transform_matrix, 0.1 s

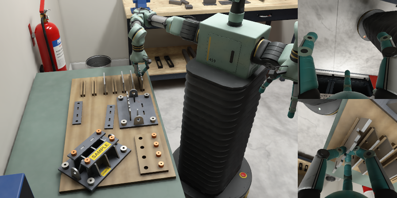R 229 -406 931, -1 2 -100, 76 -65 -2, 0, tips 0 -11 145, 5 5 144, -5 5 144. L 334 359 1187, 0 0 -100, 0 -100 0, 142, tips 0 82 147, 71 -41 147, -71 -41 147. Base. Camera 1208 510 1753, -61 -53 -60, -65 76 -1
right matrix: 0.650 0.760 -0.015 0.229 0.760 -0.650 0.017 -0.406 0.003 -0.023 -1.000 0.931; gripper: 0.000; thumb: 0.000 -0.011 0.145; index: 0.005 0.005 0.144; middle: -0.005 0.005 0.144
left matrix: 1.000 0.001 -0.002 0.334 0.001 -1.000 0.002 0.359 -0.002 -0.002 -1.000 1.187; gripper: 0.142; thumb: 0.000 0.082 0.147; index: 0.071 -0.041 0.147; middle: -0.071 -0.041 0.147
base: 0.000 0.000 0.000

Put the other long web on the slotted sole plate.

right matrix: 0.649 0.761 -0.014 0.234 0.761 -0.649 0.016 -0.402 0.003 -0.021 -1.000 0.961; gripper: 0.025; thumb: 0.000 0.013 0.129; index: -0.021 -0.012 0.119; middle: 0.021 -0.012 0.119
left matrix: 1.000 0.001 -0.001 0.333 0.001 -1.000 0.001 0.359 -0.001 -0.001 -1.000 1.187
